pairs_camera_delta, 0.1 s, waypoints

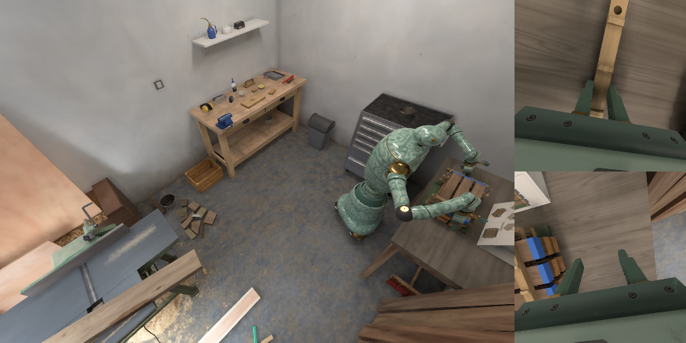R 1143 311 1193, 26 76 59, -73 56 -40, 59. L 1666 43 1643, 33 80 51, -72 56 -41, 23. Base. Camera 2236, -8 -65 -75

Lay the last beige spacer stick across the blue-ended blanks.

R: position x=+0 y=+0 z=+0 rotation rx=+0.1 ry=+0.3 rz=+0.3 | L: position x=-1 y=-6 z=-7 rotation rx=+0.0 ry=-0.2 rz=-0.1 grip=-23 | base forward=+0 left=+1 turn_left=+0.1
